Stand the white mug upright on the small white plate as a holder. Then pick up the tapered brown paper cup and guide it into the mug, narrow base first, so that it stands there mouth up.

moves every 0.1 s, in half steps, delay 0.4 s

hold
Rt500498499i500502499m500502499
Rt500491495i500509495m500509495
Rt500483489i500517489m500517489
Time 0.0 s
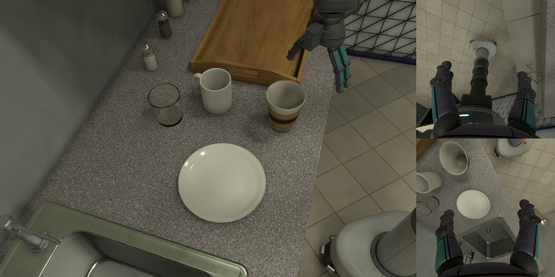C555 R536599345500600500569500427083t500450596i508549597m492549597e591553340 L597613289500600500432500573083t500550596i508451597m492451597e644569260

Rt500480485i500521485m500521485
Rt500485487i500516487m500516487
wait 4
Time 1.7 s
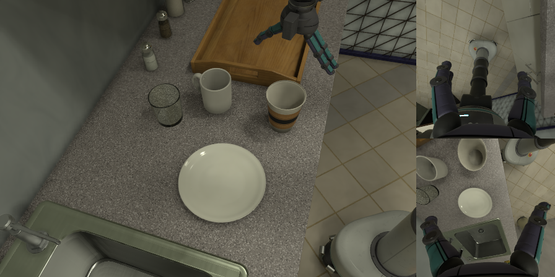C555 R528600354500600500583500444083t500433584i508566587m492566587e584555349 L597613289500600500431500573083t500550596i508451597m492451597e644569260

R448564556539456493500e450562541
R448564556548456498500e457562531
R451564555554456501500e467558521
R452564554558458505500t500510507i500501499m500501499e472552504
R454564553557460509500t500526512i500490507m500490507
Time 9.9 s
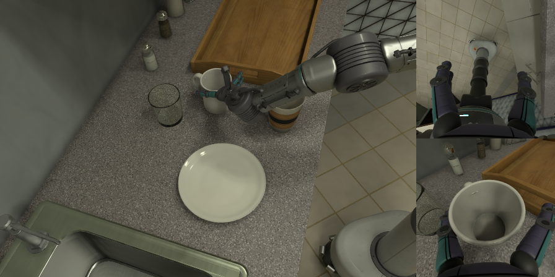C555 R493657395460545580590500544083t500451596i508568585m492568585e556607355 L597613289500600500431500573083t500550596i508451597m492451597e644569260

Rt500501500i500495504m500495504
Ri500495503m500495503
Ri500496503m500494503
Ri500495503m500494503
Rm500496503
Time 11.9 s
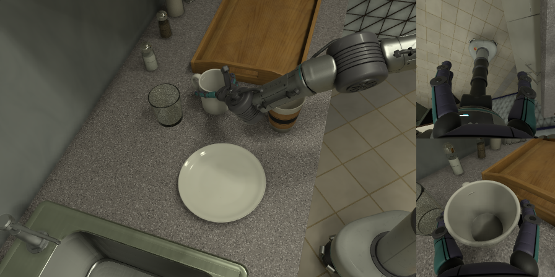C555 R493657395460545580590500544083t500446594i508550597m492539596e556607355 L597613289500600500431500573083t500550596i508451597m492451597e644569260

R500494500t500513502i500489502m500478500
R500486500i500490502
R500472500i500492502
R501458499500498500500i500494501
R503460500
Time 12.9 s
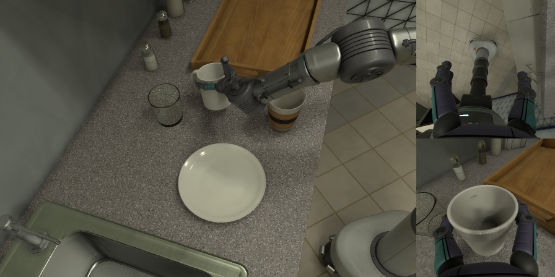C555 R493650395460545580589500545074t500454597i508540599m492539597e556600354 L597613289500600500431500573083t500550596i508451597m492451597e644569260

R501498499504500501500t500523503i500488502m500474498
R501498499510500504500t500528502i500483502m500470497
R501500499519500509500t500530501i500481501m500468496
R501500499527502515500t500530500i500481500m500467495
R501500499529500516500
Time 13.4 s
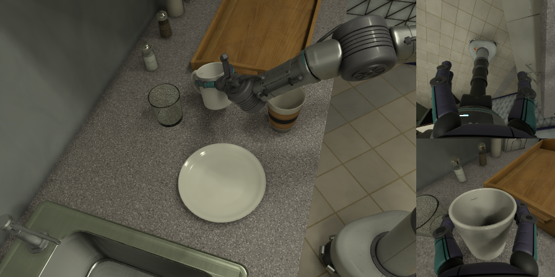C555 R493648395460545580589500545074t500454597i508540599m492538597e556598354 L597613289500600500431500573083t500550596i508451597m492451597e644569260

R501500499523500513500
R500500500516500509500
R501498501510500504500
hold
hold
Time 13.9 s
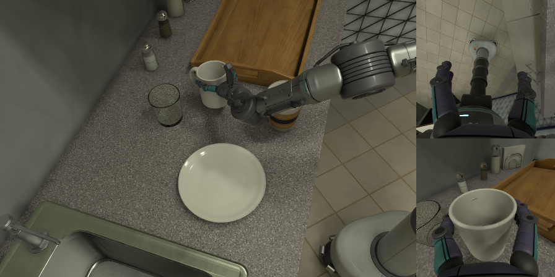C555 R493649395456524587589500545072t500455596i508539599m492538597e557606350 L597613289500600500431500573083t500550596i508451597m492451597e644569260

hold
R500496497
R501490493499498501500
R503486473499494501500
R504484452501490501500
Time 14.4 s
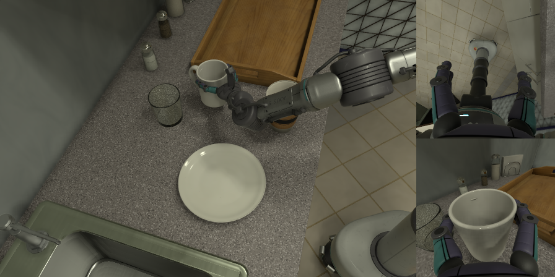C555 R493648395456517588589500545072t500455596i508539599m492538597e557610349 L597613289500600500431500573083t500550596i508451597m492451597e644569260

R503488426501486501500
R505494409501482501500
R506498399501478501500
R506498396503478503500t500528501e524490451
R505498395503478503500
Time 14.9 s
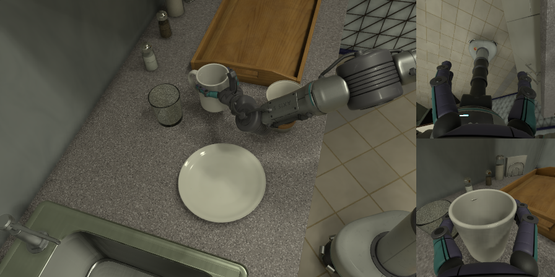C555 R493646387451517586587500550072t500455596i508539599m492538597e558606344 L597613289500600500431500573083t500550596i508451597m492451597e644569260

R506498396503478503500
R508498398503478503500
R507498402503480503500
R504500414501482501500
R503500429501484501500
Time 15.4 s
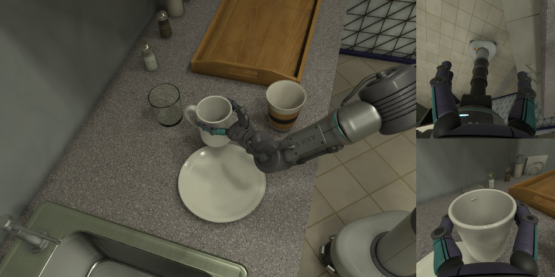C555 R494646360435514575575500566072t500455596i508539599m492538597e564604331 L597613289500600500431500573083t500550596i508451597m492451597e644570260

R503506450500490500500
R503512470500494500500
R501522487
R498528496
R500530500
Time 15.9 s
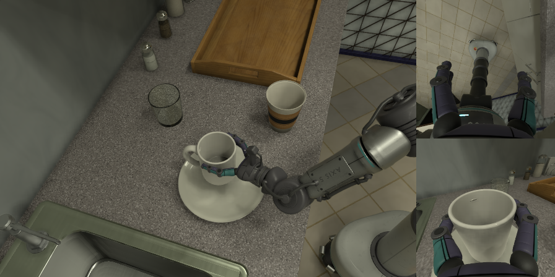C555 R495646338424512564564500577072t500455596i508539599m492538597e570607323 L597613289500600500431500573083t500550596i508451597m492451597e644570260

R501524501
R501514501
R501506501
hold
hold
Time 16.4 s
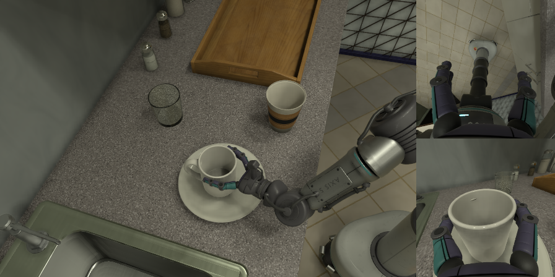C555 R495652334422512562562500578072t500455596i508539599m492538597e570614324 L597613289500600500431500573083t500550596i508451597m492451597e644570260

R500500500t500514502i500491501m500483500
Rt500501500i500500501m500500501
Rt500499500i500501500m500501500
R501498501i500501500
Rt500500501m500501500
R500498500i500501500
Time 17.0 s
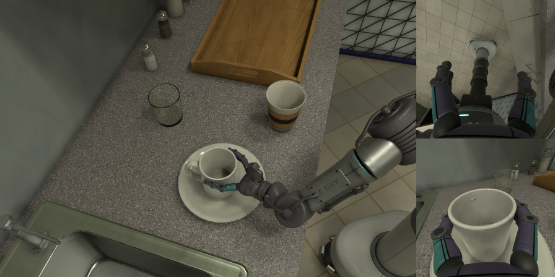C555 R495654334422512562562500578072t500455596i508539599m492538597e570616325 L597613289500600500431500573083t500550596i508451597m492451597e644570260

Rt500497500i500505499m500505500
Rt500494498i500512496m500511499
R501496499t500491496i500515493m500514496
R503490500t500491494i500516491m500513494
R507472498t500493495i500512492m500510494
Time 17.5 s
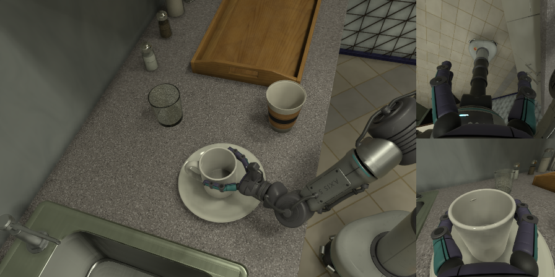C555 R495654334422512562562500578078t500452596i508541599m492541597e570616325 L597613289500600500431500573083t500550596i508451597m492451597e644570260

R513454498i500507495m500506496
R526444510499506499500i500502499
R539448528496512496500
R553464549494518495500i500499501
R565480566493524493500
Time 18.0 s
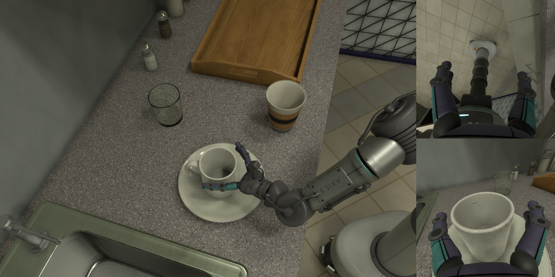C555 R495653334422512562562500578083t500442591i508557592m492555593e571613324 L597613289500600500431500573083t500550596i508451597m492451597e644570260

R569492575491528492500
R571498577491528492500e507452507
R572498578491528492500
R569498578491528492500
R566500573491528495500
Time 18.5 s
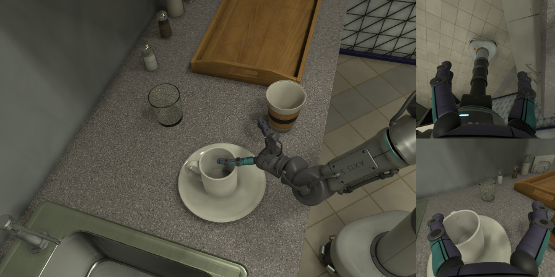C555 R507641343431517570571501570083t500439589i508561590m492560590e576594318 L597613289500600500431500573083t500550596i508451597m492451597e644570260

R560500567491526495500
R549500554493520496500
R535500538496514499500
R521500522499508499500
R509498511499504499500
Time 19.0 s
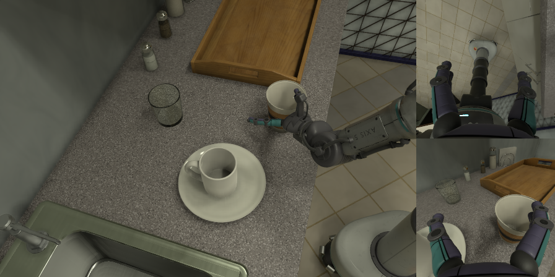C555 R526641364452528583587501550083t500439589i508560590m492560590e578583320 L597613289500600500431500573083t500550596i508451597m492451597e644569260

hold
hold
hold
R500508503
R499518507
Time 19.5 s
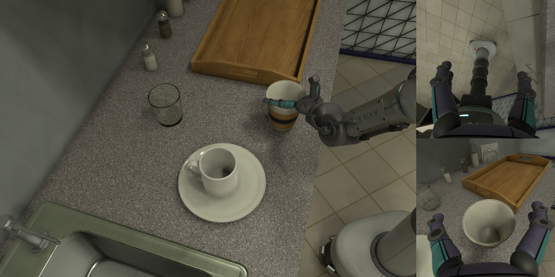C555 R534641373463532587592500539083t500439589i508560590m492560590e578580322 L597613289500600500431500573083t500550596i508451597m492451597e644569260

R497536509
R496550507
R499554504
R501548501
R501532501
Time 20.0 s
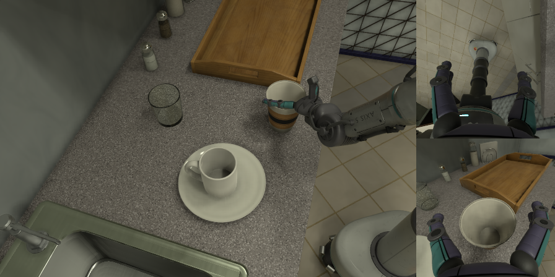C555 R534643374463533587592500539083t500439589i508560590m492560590e577582322 L597613289500600500431500573083t500550596i508451597m492451597e644569260

R500516500
hold
hold
hold
hold
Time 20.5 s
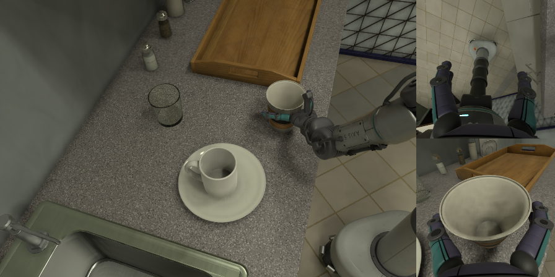C555 R534655375463532587592500539083t500439589i508560590m492560590e573593321 L597613289500600500431500573083t500550596i508451597m492451597e644569260

Rt500501501i500499501m500500501
Rt500504503i500495503m500496503
Rt500505503i500495503
Rt500505503i500495503m500494503
Rt500505503i500496503m500495503
Ri500496503m500496503
Rt500504503i500496503m500496503
Rt500503502i500494502m500495502
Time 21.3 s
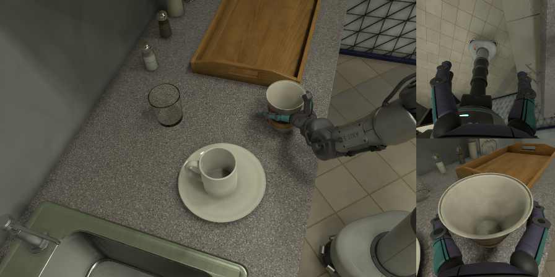C555 R534655375463532587592500539083t500443592i508556592m492557592e573593321 L597613289500600500431500573083t500550596i508451597m492451597e644569260

Rt500504502i500493502m500493502
Rt500505501i500494501m500494501
Ri500495500m500495500
Rt500503500i500495500m500496500
Rt500499500i500501500m500496500
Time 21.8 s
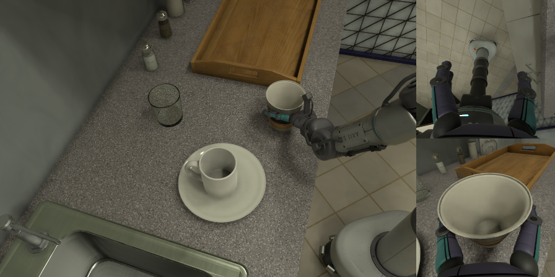C555 R534655375463532587592500539083t500448595i508550596m492550596e573593321 L597613289500600500431500573083t500550596i508451597m492451597e644569260

Rt500499500i500501500m500495500
hold
Rt500505501i500496501m500499500
Rt500507502
Ri500496501m500498501
Rt500504501i500496501m500496501
